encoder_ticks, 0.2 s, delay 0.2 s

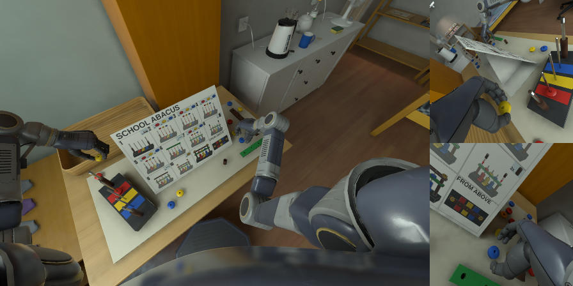R joints -24 20 51 89 14 -78 -52, 509 -237 49, 0 0 -100, 91 41 0, 46, tips 15 17 124, 24 77 126, 6 77 125, -10 40 66, -21 39 60. L joints 65 56 -57 70 83 -102 -84, 459 362 163, 0 0 -100, -14 99 0, 22, tips 15 -27 124, 24 -64 125, 6 -64 125, -10 -41 57, -22 -41 51. Torso joints 623. Base. Head -11 57. Camera 102 -12 690, 53 -11 -84, -20 -98 0
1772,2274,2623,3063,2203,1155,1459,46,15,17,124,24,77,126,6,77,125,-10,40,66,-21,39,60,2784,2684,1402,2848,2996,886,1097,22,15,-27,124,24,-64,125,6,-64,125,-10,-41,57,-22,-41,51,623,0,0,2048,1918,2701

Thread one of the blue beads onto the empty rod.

1773,2275,2622,3066,2202,1151,1460,45,15,17,124,24,77,126,6,77,125,-10,40,66,-21,39,60,2896,2802,1296,2991,3193,867,1161,7,16,-42,120,23,-58,123,6,-56,122,-10,-43,56,-22,-42,50,621,0,0,2048,1916,2701
